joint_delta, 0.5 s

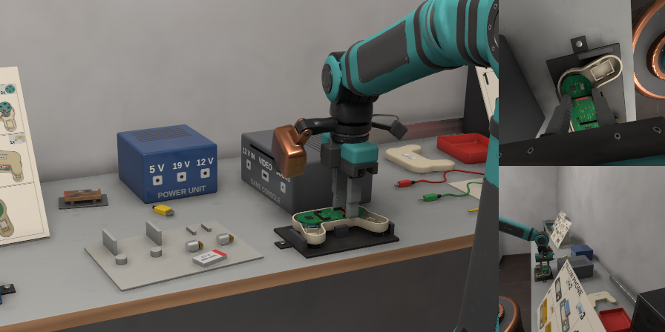R joints 9 -12 123 0 67 -100, 513 -69 47, 2 0 -100, -100 -2 -2, 33. Camera -591 572 542, 87 -37 -32, -39 -92 1

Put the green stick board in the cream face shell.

R499500500500500501515
